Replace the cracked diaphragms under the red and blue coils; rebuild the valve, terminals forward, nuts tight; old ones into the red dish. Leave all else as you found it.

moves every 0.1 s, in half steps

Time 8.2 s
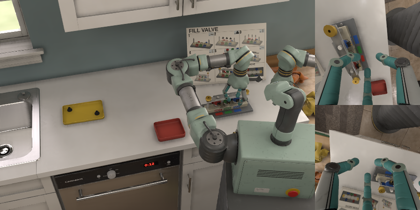C543 R633791570500600500400500504040t500469647i523513647m477513647e695734539 L585791572500600500549500413040t500531647i523487647m477487647e517740556

Rt500503499i497498499m503498499 Lt500495498i495503498m505503498
Rt500514496i488493494m512493494 Lt500485495i487507493m513507493
R499498497t500497503i511507505m489507505 Lt500504503i512493505m488493505
R499498497i510506504m490506504
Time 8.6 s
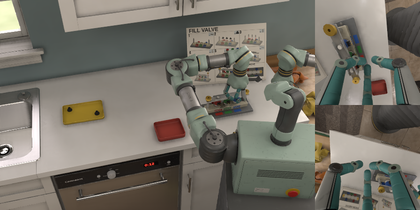C543 R633791570500600500400500504016t500479644i512507642m488507642e695734538 L584791572500600500549500413013t500519643i510494641m490494641e517740556

hold
B502500505
B509499518
B518498536
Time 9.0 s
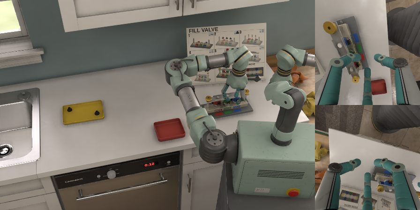C543 R630791571500600500400500501037t500473647i523514647m477514647e694734542 L582791572500600500551500414037t500527646i523487647m477487647e515740555

B526498551
B530499559
B531499560
B527498553
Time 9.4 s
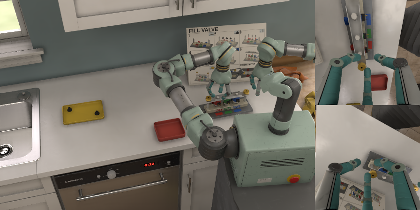C543 R612792589500600499401500485037t500473647i523514647m477514647e679734569 L564792582500600499565499424038t500527647i523487647m477487647e501740552

B520498540
B510500522
hold
hold
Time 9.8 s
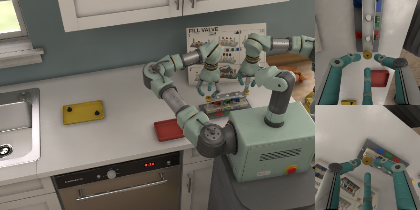C543 R602791594500600500403500477037t500473647i523514647m477514647e671734580 L555792583500600500571500429038t500527647i523487647m477487647e494740549

hold
hold
L500502506
hold
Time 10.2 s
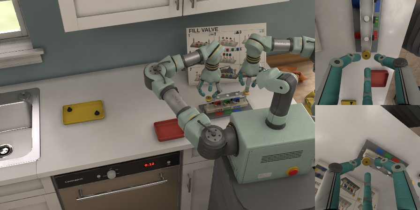C543 R603791593500600500403500477037t500473647i523514647m477514647e671734580 L556791582500600500570500429038t500527647i523487647m477487647e494740549

hold
hold
hold
hold
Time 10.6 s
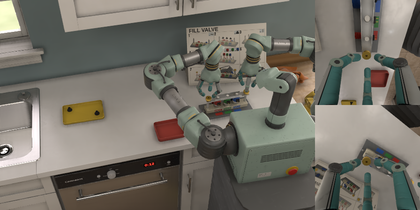C543 R603791594500600500403500477037t500473647i523514647m477514647e671734580 L556791583500600500570500429038t500527647i523487647m477487647e494740549

hold
hold
E490501
E464505
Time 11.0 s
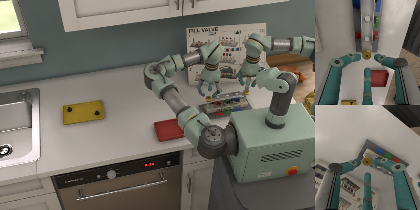C543 R603791594500600500403500477037t500473647i523514647m477514647e671734580 L556791583500600500570500429038t500527647i523487647m477487647e494740549

E431510
E403514
E392516
E400514
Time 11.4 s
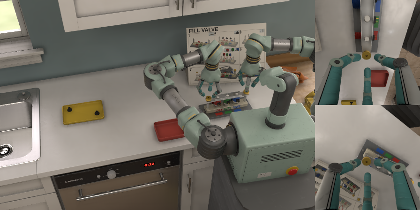C543 R603791594500600500403500477037t500473647i523514647m477514647e671734580 L556791583500600500570500429038t500527647i523487647m477487647e494740549

E429510
hold
hold
hold
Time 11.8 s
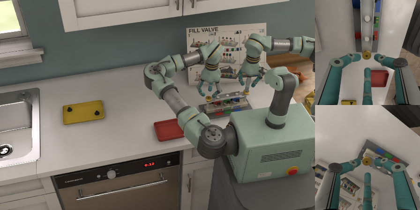C543 R603791594500600500403500477037t500473647i523514647m477514647e671734580 L556791583500600500570500429038t500527647i523487647m477487647e494740549

hold
hold
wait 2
R502504500 L502506500
R503512505 L501512504
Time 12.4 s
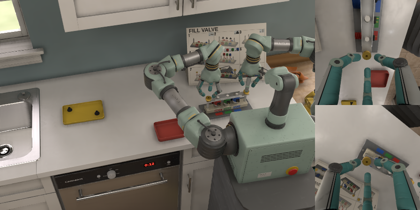C543 R603792594500600500403500477037t500473647i523514647m477514647e671734580 L556792583500600500570500429038t500527647i523487647m477487647e494740550

R503512505 L501512504
hold
L502500498
hold
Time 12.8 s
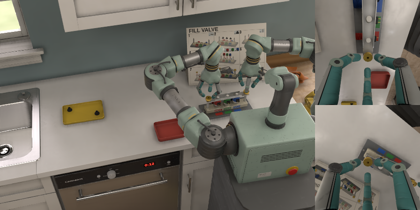C543 R603793595500600500403500477037t500473647i523514647m477514647e672735580 L556794584500600500570500429038t500527647i523487647m477487647e495741550

hold
hold
R500512498 L501510496
R498524498 L501522496
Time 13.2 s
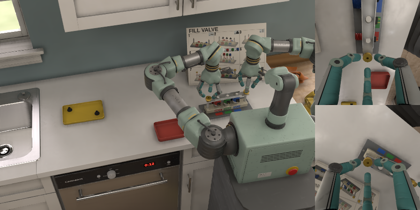C543 R603794595500600500403500477037t500473647i523514647m477514647e672735580 L556795584500600500570500429038t500527647i523487647m477487647e495741550

R498526498 L499530496
R498518498 L501528496
R500514498 L501516496
R501516496 L501506496
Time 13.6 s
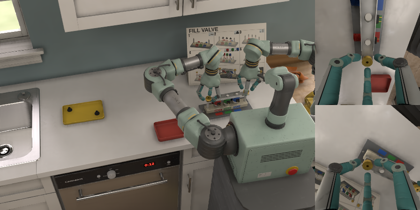C543 R603798595500600500403500477037t500473647i523514647m477514647e672738581 L556799583500600500570500429038t500527647i523487647m477487647e494745550

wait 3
R500498498 L500498498
hold
Rt500505500i496498500m504498500 Lt500496500i496502500m504502500
R500498498500498500500t500506500i496497500m504497500 L500498498500498500500t500495500
